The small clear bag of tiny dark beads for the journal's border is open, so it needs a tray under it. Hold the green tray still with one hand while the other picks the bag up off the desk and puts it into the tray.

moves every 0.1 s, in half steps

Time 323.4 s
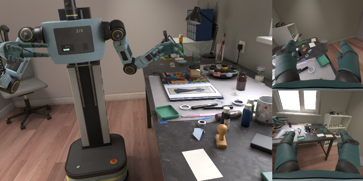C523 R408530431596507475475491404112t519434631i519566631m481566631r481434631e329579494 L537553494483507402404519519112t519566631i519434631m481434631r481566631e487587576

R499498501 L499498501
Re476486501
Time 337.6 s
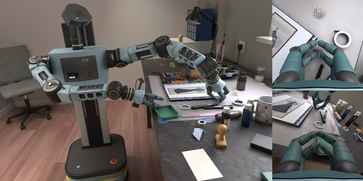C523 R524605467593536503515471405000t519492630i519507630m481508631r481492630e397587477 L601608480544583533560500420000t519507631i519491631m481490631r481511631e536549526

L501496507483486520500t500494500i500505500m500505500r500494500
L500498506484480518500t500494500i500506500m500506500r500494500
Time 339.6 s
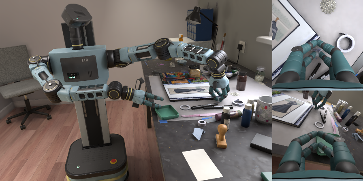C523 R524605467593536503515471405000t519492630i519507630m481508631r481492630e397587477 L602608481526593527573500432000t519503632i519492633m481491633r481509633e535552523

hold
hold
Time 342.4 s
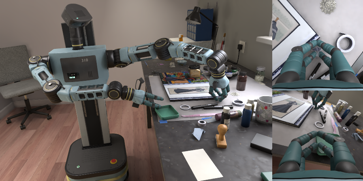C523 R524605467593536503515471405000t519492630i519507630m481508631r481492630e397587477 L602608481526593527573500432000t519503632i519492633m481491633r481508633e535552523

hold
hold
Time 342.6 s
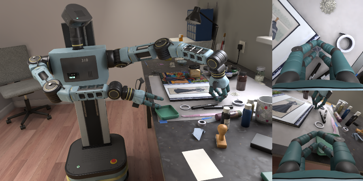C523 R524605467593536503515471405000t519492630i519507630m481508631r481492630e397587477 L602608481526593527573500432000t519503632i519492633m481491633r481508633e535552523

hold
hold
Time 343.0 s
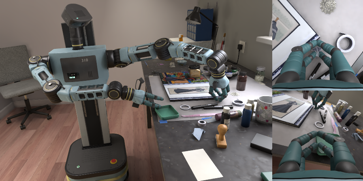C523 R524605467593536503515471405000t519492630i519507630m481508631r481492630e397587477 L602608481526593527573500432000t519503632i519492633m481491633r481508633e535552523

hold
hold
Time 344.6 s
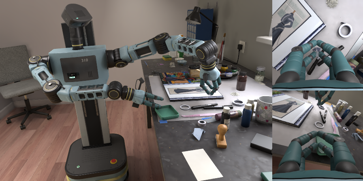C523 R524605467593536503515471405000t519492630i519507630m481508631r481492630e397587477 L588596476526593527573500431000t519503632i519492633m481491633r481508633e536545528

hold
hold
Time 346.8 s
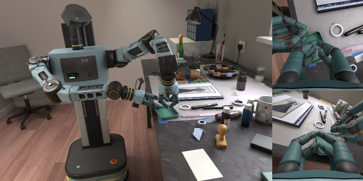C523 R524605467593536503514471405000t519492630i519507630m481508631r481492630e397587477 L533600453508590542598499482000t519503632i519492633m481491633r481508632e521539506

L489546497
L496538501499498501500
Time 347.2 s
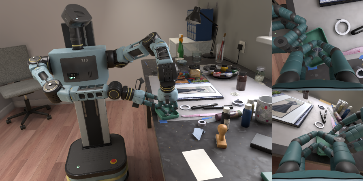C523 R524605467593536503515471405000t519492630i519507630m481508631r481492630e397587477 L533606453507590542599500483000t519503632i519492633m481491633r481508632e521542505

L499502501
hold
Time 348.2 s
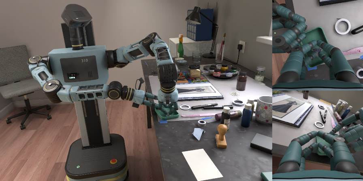C523 R524605467593536503515471405000t519492630i519507630m481508631r481492630e397587477 L533607453507591542599500483000t519503632i519492633m481491633r481508632e521542505

hold
hold
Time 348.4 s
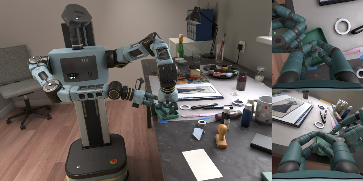C523 R524605467593536503515471405000t519492630i519507630m481508631r481492630e397587477 L533607453507591542599500483000t519503632i519492633m481491633r481508632e521542505

L497496503t500494497i500510496m500510495r500491496
Lt500500499i500504498m500504497r500497498
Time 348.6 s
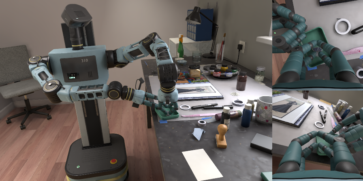C523 R524605467593536503515471405000t519492630i519507630m481508631r481492630e397587477 L533607453507591542599500483000t519504632i519492633m481491633r481508633e521542505

L499494501t500511499i500493498m500494498r500507498
L499494501t500517499i500487499m500488498r500513499
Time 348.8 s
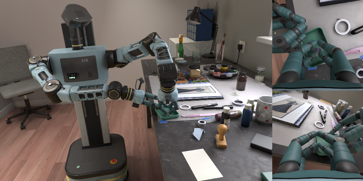C523 R524605467593536503515471405000t519492630i519507630m481508631r481492630e397587477 L533606453507591542599500483003t519509632i519490632m481489632r481511631e522542505

L499492501t500516499i500487499m500487499r500514499
L499492501r500509500
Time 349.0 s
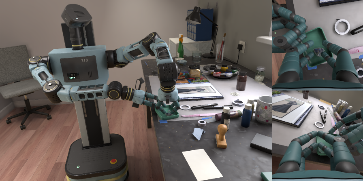C523 R524605467593536503515471405000t519492630i519507630m481508631r481492630e397587477 L533606453507591542599500483023t519520631i519481631m481480631r481520631e521542505

L497490500m500496500
L497484500t500501500i500498500
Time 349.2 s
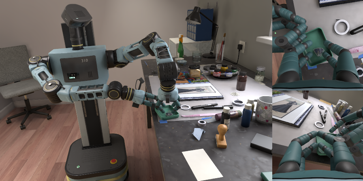C523 R524605467593536503515471405000t519492630i519507630m481508631r481492630e397587477 L533605453507591542599500483027t519522631i519479631m481478631r481522631e521541505

L497474497
L497466497
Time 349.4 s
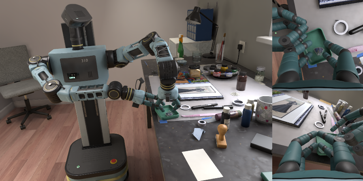C523 R524605467593536503515471405000t519492630i519507630m481508631r481492630e397587477 L533603452507591542599500483027t519522631i519479631m481478631r481522631e521541505

L496462496
L496464496
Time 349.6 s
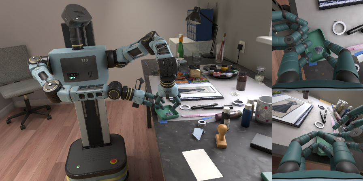C523 R524605467593536503515471405000t519492630i519507630m481508631r481492630e397587477 L533600452507591542599500483028t519522631i519479631m481478631r481522631e520540505

L497474497
hold
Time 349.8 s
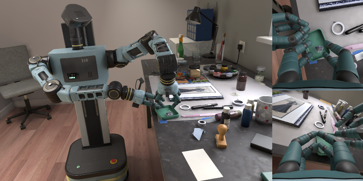C523 R524605467593536503515471405000t519492630i519507630m481508631r481492630e397587477 L532598451507591542599500483028t519522631i519479631m481478631r481522631e520539505

hold
hold
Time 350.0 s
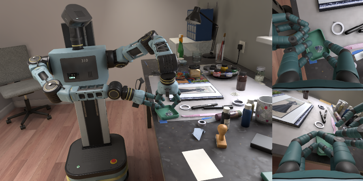C523 R524605467593536503515471405000t519492630i519507630m481508631r481492630e397587477 L532598451507591542599500483028t519522631i519479631m481478631r481522631e520539504

hold
hold
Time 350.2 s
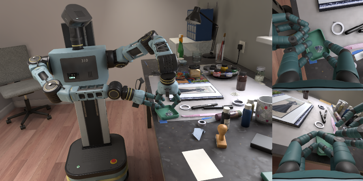C523 R524605467593536503515471405000t519492630i519507630m481508631r481492630e397587477 L532598451507591542599500483028t519522631i519479631m481478631r481522631e520539504

hold
L501492501t500502500i500497500m500498500r500502500
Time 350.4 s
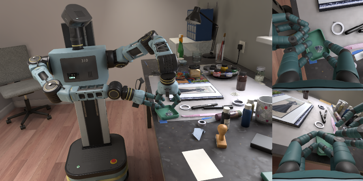C523 R524605467593536503515471405000t519492630i519507630m481508631r481492630e397587477 L532598451507591542599500483028t519522631i519479631m481478631r481522631e520539504

R497498503t500497500i500503500m500501500r500498500 L508484503t500514500i500485500m500486500r500514500
R497496503t500487501i500514501m500512501r500487501 L515472504500502500500t500518500i500481500m500482500r500519500
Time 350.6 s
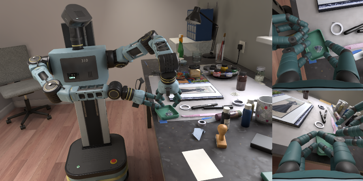C523 R524605467593536503515471405001t519491630i519508630m481509631r481491630e397587477 L533596451507591542599500483042t519529631i519472631m481472631r481528631e520539504

R497494503t500477501i500524501m500522501r500478501 L522464509500504500500m500484500r500516500
R497492503t500478500i500523500m500523500r500478500 L534458515500508500500
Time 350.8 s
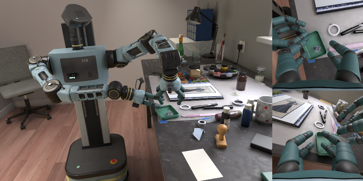C523 R524605467593536503515471405029t519476632i519522631m481521632r481478632e397587477 L536593452507591542598500482061t519539631i519462631m481462631r481538631e520539505

R496490501i500516500 L544454522500514500500
R493484501m500508499 L555456528500520500500
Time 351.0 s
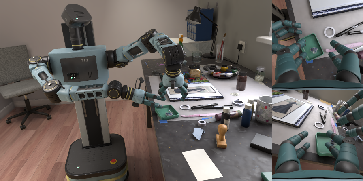C523 R524604467593536503515471405047t519468631i519531631m481531631r481469631e397587477 L540590454509591541598500478064t519540631i519460631m481460631r481540631e520538506

R487476501 L560460533501526499500
R476462501r500498500 L560466536500528497500
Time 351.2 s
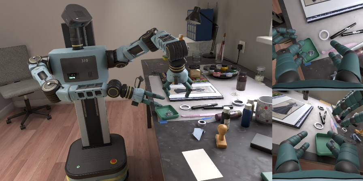C523 R523603467593536503515471405050t519467631i519532631m481533631r481468631e396586476 L544587455511591541596501473065t519540631i519460631m481460631r481540631e521537508

R462448501 L557472536500530497500
R438442499 L550478535499528499500
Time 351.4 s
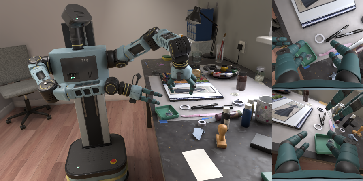C523 R520598467593536503514471405050t519467631i519533631m481533631r481467631e393585474 L550584459516591539593500463065t519540631i519460631m481460631r481540631e523536512

R415444499 L548482532500528500500
R395452498 L541486527500524500500
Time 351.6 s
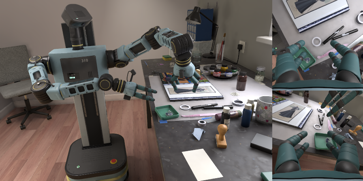C523 R515595467593536503514471405050t519467631i519533631m481533631r481467631e387583470 L554583461518591538590500457065t519540631i519460631m481460631r481540631e525535515

R387458498 L534488523501520499500
R394466500 L524490519501514499500
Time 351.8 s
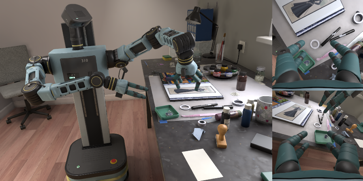C523 R503590467593535503514471405050t519467631i519533631m481533631r481467631e378583466 L557582463521591537587500450065t519540631i519459631m481460631r481540631e526535517

R408474500 L517492514501510499500
R431482500
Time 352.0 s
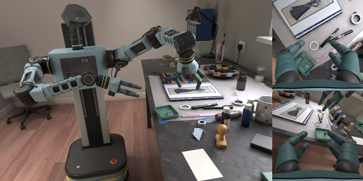C523 R496588466593535503514471405050t519467631i519533631m481533631r481467631e371583464 L559582464522591537586500448065t519540631i519459631m481460631r481540631e527535518

R450488501
R472492502 L500498503
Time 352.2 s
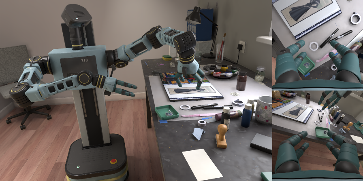C523 R492587466593536503514471405050t519467631i519533631m481533631r481467631e366583463 L559582464522590537585500448065t519540631i519459631m481460631r481540631e527535519

hold
hold
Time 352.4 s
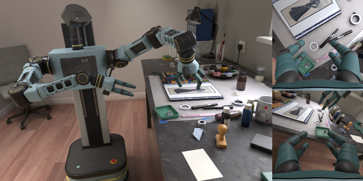C523 R491587466593536503514471405050t519467631i519533631m481533631r481467631e365583463 L559582464522590537585500448065t519540631i519459631m481460631r481540631e527535519

hold
hold
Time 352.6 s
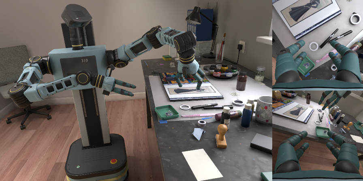C523 R491587466593536503514471405050t519467631i519533631m481533631r481467631e365583463 L560582465522590537585500448065t519540631i519459631m481460631r481540631e527535519

hold
hold
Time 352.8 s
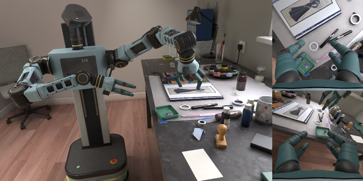C523 R491587466593536503514471405050t519467631i519533631m481533631r481467631e365583463 L560582464522590537585500448065t519540631i519459631m481460631r481540631e527535519

hold
hold
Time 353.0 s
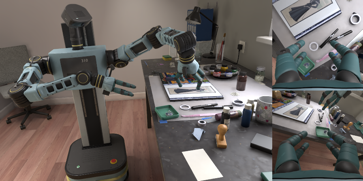C523 R491587466593536503515471405050t519467631i519533631m481533631r481467631e365583463 L559582464522590537585500448065t519540631i519459631m481460631r481540631e527535519

hold
hold
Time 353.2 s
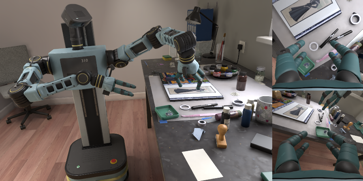C523 R491587466593536503515471405050t519467631i519533631m481533631r481467631e365583463 L559582464522590537585500448065t519540631i519459631m481460631r481540631e527535519

hold
hold
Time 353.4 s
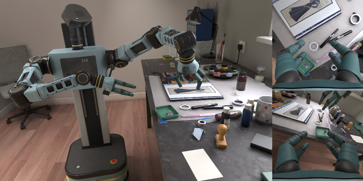C523 R491587466593536503515471405050t519467631i519533631m481533631r481467631e365583463 L559582464522590537585500448065t519540631i519459631m481460631r481540631e527535519

hold
hold
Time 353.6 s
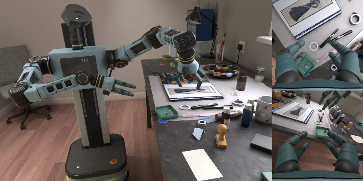C523 R491587466593536503515471405050t519467631i519533631m481533631r481467631e365583463 L559582464522590537585500448065t519540631i519459631m481460631r481540631e527535519

hold
hold
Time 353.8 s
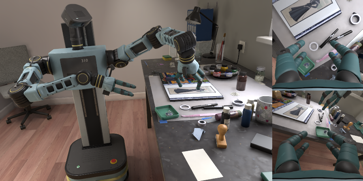C523 R491587466593536503515471405050t519467631i519533631m481533631r481467631e365583463 L559582464522590537585500448065t519540631i519459631m481460631r481540631e527535519

hold
hold
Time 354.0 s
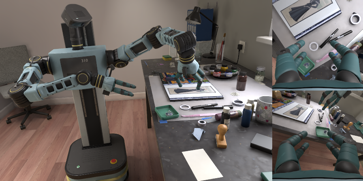C523 R491587466593536503515471405050t519467631i519533631m481533631r481467631e365583463 L559582464522590537585500448065t519540631i519459631m481460631r481540631e527535519

done
